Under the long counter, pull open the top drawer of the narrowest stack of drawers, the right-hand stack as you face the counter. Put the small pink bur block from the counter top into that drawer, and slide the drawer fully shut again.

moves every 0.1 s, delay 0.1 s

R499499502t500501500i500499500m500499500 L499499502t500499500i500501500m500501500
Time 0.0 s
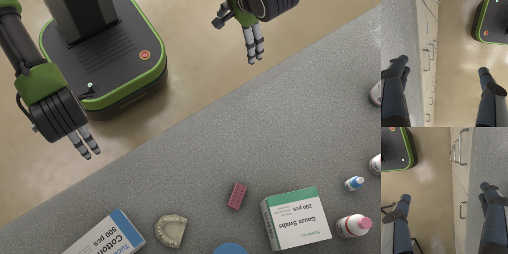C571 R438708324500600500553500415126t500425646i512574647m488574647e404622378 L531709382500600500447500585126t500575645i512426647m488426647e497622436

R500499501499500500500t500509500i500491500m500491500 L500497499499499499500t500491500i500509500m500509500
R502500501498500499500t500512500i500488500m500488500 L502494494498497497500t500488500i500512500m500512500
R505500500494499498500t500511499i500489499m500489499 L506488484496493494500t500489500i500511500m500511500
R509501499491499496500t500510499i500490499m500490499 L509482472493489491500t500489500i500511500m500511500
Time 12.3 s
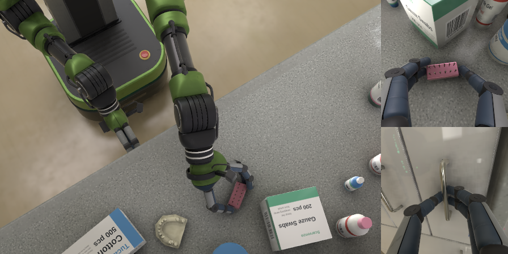C571 R466761319551525418513403478000t500494645i512507647m488507647e380740422 L528727287562569463443506418054t500534646i512468647m488459647e483678406

Rt500513494i500491496m500491496 Lt500488497i500508499m500513499
Rt500519490i500486493m500486493 Lt500492499i500504500m500512499
Rt500519489i500486493m500486493 Lt500495500i500500501m500510500
R498498504t500517490 L499498503t500497500i500499501m500508500
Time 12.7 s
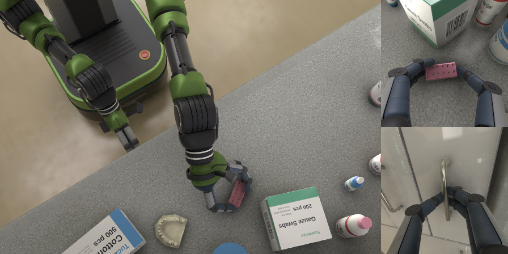C571 R466761319551526418513403478000t500497644i512504645m488504645e380740422 L528727287561569463443506418047t500530644i512474645m488458646e483678406

R496497508 L499493503499501500500t500498500i500498500m500507500
R491497516501500500500 L497484504499503500500t500499500i500498500m500506500
R484497527502500501500 L493474507500505500500t500499500i500498500m500505500
R476497539503500502500 L485469512500507499500t500499500i500498500
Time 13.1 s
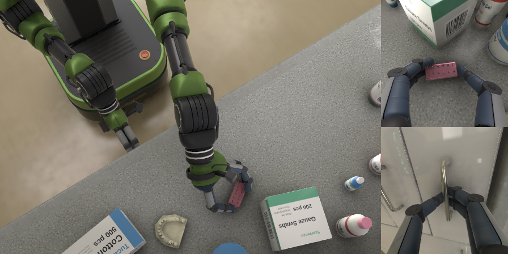C571 R466761320551526418513403478000t500498644i512504645m488504645e379740423 L528726287561570462443506418049t500532645i512472646m488459647e483681407

R469497550505500504500 L475474518500508499500t500499500i500499500m500504500
R465497556506500505500 L464483524500508499500
R462497560508500505500 L455491529500508500500t500499500m500503500
R461497561508500505500 L447496533501509500500
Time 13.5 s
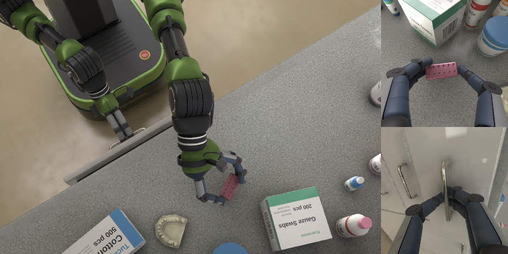C571 R457761333550532420517405473000t500498644i512504645m488504645e370742432 L522718291558569457436506423051t500533646i512470646m488459647e481692412

R461497562509500505500 L442498536501509499500t500499500i500499500
R461497562508500506500 L440499537501509499500
R461497561508500506500 L438499538501509499500
R461498561508500506500 L438499538501510499500i500501500m500504499
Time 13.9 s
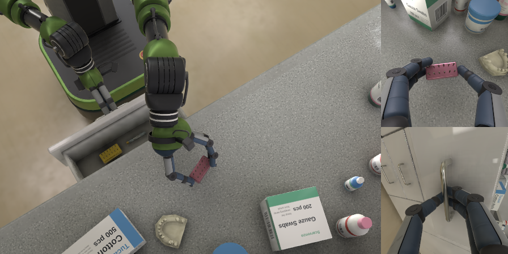C571 R445761353548542423522409464000t500498644i512504645m488504645e357740443 L504717301554569452429507430051t500533646i512470646m488459647e474708421

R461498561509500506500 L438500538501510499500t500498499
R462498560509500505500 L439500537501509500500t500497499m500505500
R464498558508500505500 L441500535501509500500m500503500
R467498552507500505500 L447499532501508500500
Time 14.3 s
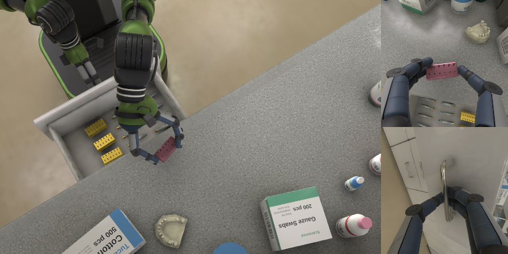C571 R433761372545552428527415456000t500498644i512503645m488503645e343736451 L485717313549569447422508438051t500533645i512471646m488460646e466718430

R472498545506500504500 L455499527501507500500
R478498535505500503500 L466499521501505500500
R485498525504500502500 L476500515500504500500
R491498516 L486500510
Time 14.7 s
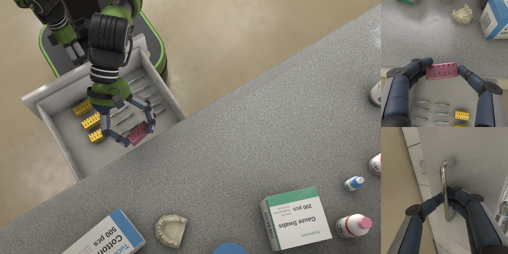C571 R424762387543559432531419450000t500498644i512503645m488503645e329731452 L469717323545569443417509445051t500533645i512471646m488459647e461723437

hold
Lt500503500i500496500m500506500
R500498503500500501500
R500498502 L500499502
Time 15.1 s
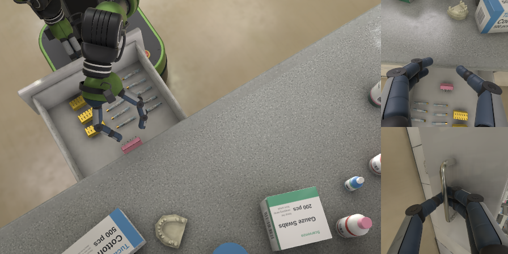C571 R422762390542561433532421448000t500498644i512503645m488503645e326729451 L466717325544569442416509447049t500532645i512469646m488464647e460725438

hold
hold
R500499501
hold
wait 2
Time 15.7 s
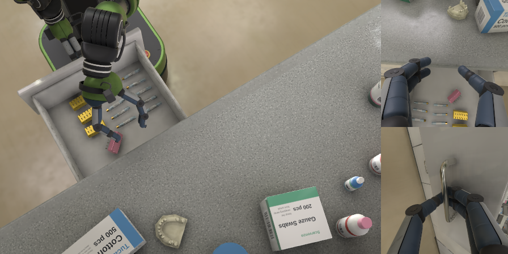C571 R422762390542561433532421448000t500498643i512503645m488503645e326730451 L466717325544569442416509447051t500534645i512467646m488466647e460725438

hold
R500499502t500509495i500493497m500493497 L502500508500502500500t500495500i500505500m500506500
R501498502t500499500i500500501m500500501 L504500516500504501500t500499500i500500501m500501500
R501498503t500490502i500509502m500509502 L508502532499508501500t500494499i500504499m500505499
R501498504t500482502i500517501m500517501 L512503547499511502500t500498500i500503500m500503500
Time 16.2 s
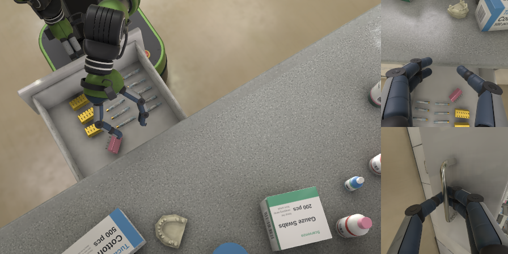C571 R422762391542561433532421448000t500495644i512505646m488505646e326730451 L467717329541569441414508450045t500532645i512469647m488469646e461727441

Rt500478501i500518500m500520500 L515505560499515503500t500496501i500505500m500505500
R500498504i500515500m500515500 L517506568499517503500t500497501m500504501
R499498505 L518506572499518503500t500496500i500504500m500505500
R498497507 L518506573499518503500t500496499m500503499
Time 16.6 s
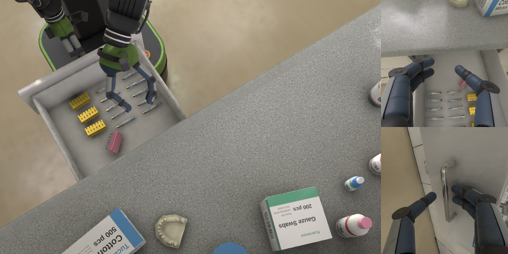C571 R422761392542561433533421448031t500475645i512523646m488523646e326730450 L471719345530569435407505463037t500528645i512473646m488474647e465733453

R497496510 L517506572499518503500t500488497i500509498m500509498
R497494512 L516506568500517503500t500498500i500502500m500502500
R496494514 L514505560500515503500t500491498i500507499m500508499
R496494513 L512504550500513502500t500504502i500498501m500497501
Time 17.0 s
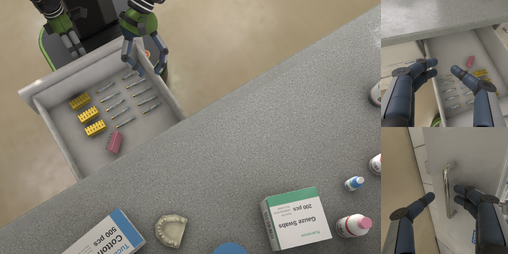C571 R421760394542561433532421448035t500473645i512525646m488525646e324729448 L477721367514569429402502482024t500521644i512479646m488479646e468739470

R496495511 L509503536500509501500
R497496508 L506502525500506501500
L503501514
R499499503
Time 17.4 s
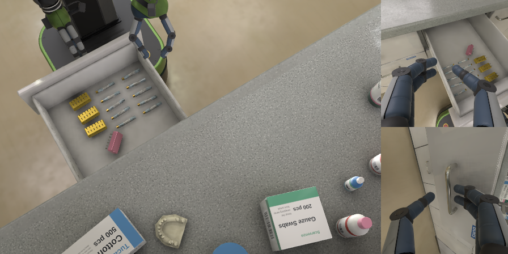C571 R420758398542561433532421448035t500473645i512525646m488525646e321728445 L479722379506569428400500492029t500523646i512478646m488477646e468741479

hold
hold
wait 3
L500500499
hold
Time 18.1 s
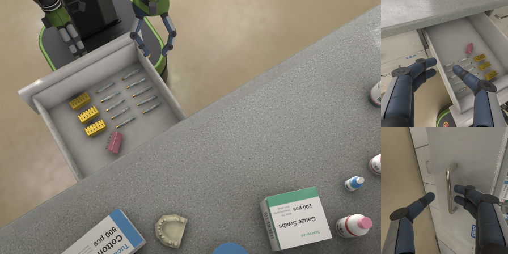C571 R420758398542561433533421448035t500473645i512525646m488525646e320728444 L480722380505569428400500492029t500524646i512477646m488477646e468741480

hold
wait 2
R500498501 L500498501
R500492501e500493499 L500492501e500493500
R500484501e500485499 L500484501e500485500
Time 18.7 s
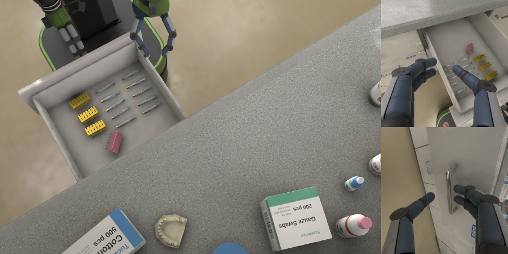C571 R420758398542561433533421448035t500473645i512525646m488525646e320728444 L480723379505569428400500492029t500524646i512477646m488477646e468741480

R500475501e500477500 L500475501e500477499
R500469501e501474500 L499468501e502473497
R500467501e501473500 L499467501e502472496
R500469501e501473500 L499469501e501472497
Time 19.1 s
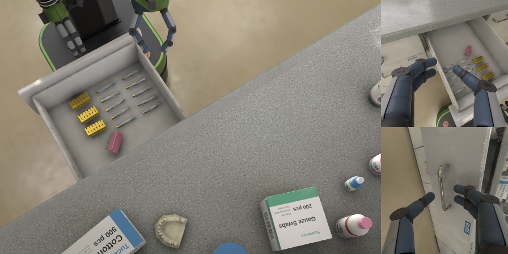C571 R420752398542561433532421448035t500473645i512525646m488525646e320722444 L480716379505569428400500492029t500524646i512477646m488477646e468735479

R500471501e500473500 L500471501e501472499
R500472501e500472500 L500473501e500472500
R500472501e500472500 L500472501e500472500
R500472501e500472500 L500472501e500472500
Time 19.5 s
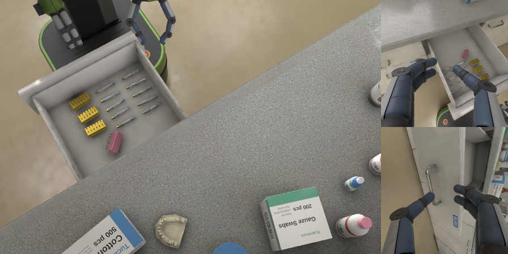C571 R420742398542561433533421448035t500473645i512525646m488525646e321713444 L480706379505569428400500492029t500524646i512477646m488477646e468726479

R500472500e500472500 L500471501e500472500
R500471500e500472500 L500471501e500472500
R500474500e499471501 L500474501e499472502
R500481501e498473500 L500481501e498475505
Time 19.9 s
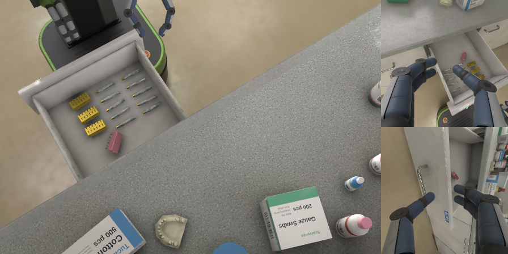C571 R420732398542561433533421448035t500473645i512525646m488525646e321702444 L480696379505569428400500492029t500524646i512477646m488477646e468715479

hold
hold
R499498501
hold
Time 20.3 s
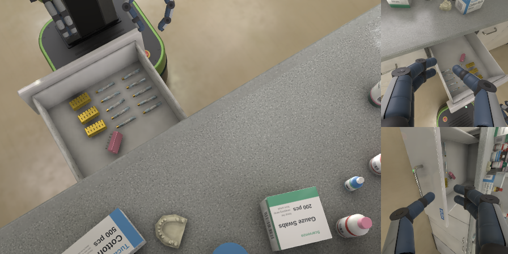C571 R420729398542561433533421448035t500473645i512525646m488525646e320698444 L480693379505570428400500493029t500524646i512477646m488477646e468711480

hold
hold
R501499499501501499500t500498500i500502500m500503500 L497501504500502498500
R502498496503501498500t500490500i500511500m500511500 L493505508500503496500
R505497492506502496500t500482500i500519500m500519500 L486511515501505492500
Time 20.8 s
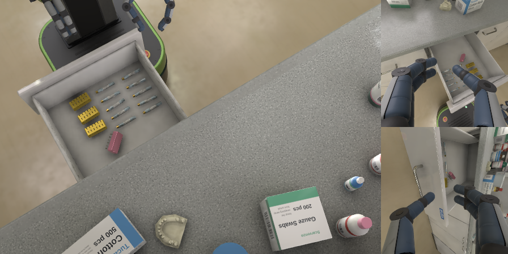C571 R420728398542562433532421448036t500473645i512526646m488526646e320698444 L480693380505569428400500493029t500524646i512477646m488477646e468711480

R507496487509503495500t500482500i500519500m500518500 L480518522502507489500
R509496482511505493500 L474523528503510485500
R510495478514506492500m500506500 L471527532503512483500
R512495475516506490500 L469528534504513481500
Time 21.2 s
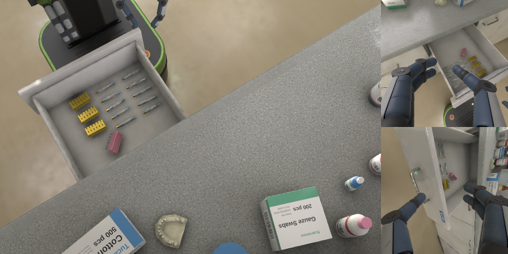C571 R422728394543565437527424440074t500454645i512545647m488545647e326700452 L474698385508570429401511500029t500524646i512477646m488477646e464711487

R513495471518507489500 L469529535504513481500
R514496468519507488500 L469529534504513481500
R515497465519508488500 L469530534504513481500
R516500462520508487500 L468531531503513481500
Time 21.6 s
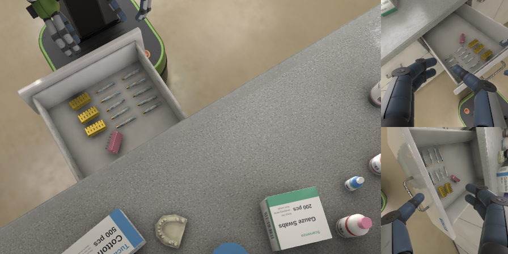C571 R426727386546571447513435425077t500452645i512547647m488547647e343705457 L465707396513570430406531514029t500524646i512477646m488477646e460711502

R517503459520508487500 L467532529503513481500
R518509455520508487500 L466533525503513481500
R519515452520508487500 L465534520504513481500
R521524448519507488500 L464535515504513481500
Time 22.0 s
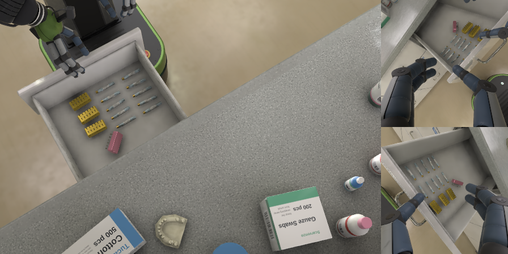C571 R431728373553574458498452412078t500452645i512547647m488547647e359710449 L455717406518569430418550528029t500524646i512477646m488477646e464708517

R521531445519507489500 L463537510504513481500
R521536443517507489500 L462538504504513481500
R521538443516507490500 L461540499503513481500
R520537446515506490500 L461541496503513481500
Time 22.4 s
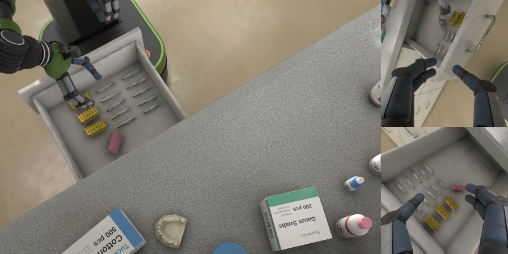C571 R438737356560574470486473405078t500452645i512547647m488547647e369712433 L443729409523567430435565541029t500524646i512477646m488477646e472708517

R518535450514506491500 L461541494503513481500
R515529459512505493500 L464540491504513482500
R512524467509504495500 L467537489504512483500
R508516478506503496500 L474533487503510485500
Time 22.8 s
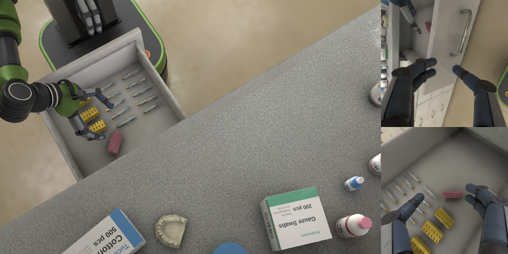C571 R444749340566572478477491403078t500452645i512547647m488547647e375710416 L431742407527564428457575550029t500524646i512477646m488477646e473710507

R505510486 L480527487502508488500
R503505493502501499500 L487520489502506492500
L492513492501505495500
L496507496501503497500
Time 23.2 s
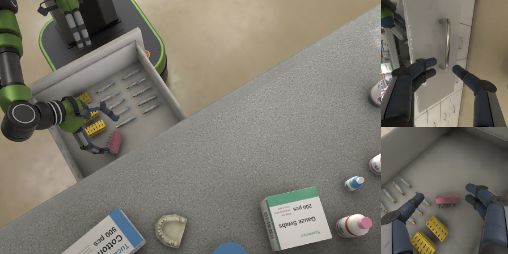C571 R446753333568571480475497403078t500452645i512547647m488547647e377708409 L424752403530562427474579556029t500524646i512477646m488477646e468711499

hold
hold
hold
R500504501 L501502498t500497500i500503500m500504500
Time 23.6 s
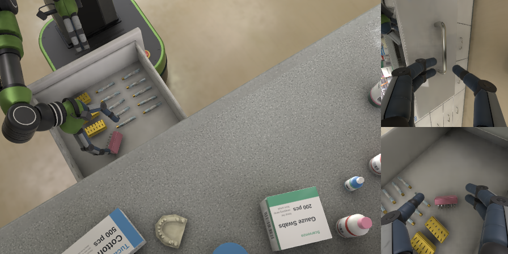C571 R447753333568571481475498403078t500452645i512547647m488547647e377708409 L423754402529561427478579557029t500524646i512477646m488477646e467711498

R500509501 L503505495t500494498i500503499m500504499
R500519500500501500500 L505509491t500497500i500503500m500503500
R500526500 L506511488t500494498i500504499m500504499
R500529500 L506513486t500489496i500509498m500508498
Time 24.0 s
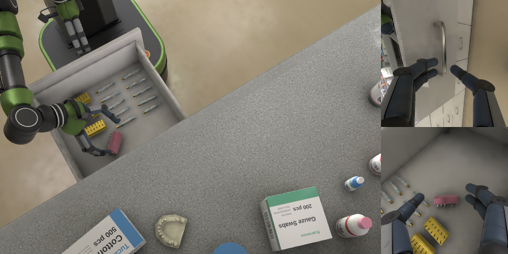C571 R447758333568571480474498403078t500452645i512547647m488547647e377708408 L424756399529561427478579557021t500519645i512481646m488481646e466711497

R499527500 L506513486t500502501i500500501m500500501
R499521501 L505511489
R500514501 L504508492m500496501
R500507501
